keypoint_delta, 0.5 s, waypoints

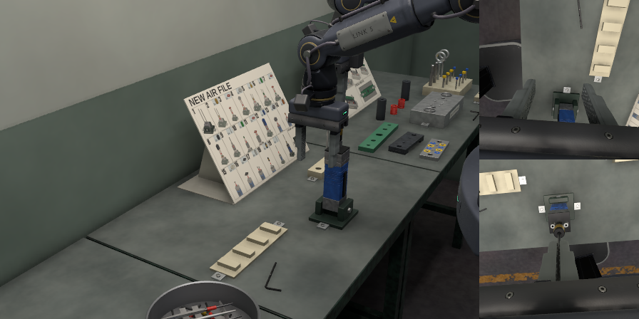R 221 412 1258, 0 100 0, 55 0 83, 2. L 150 481 1082, 1 100 0, -83 1 55, 60. Base. Camera 721, -1 41 91, 100 2 0

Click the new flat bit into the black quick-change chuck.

R501527500502500503497500495 L500500500 B500500500
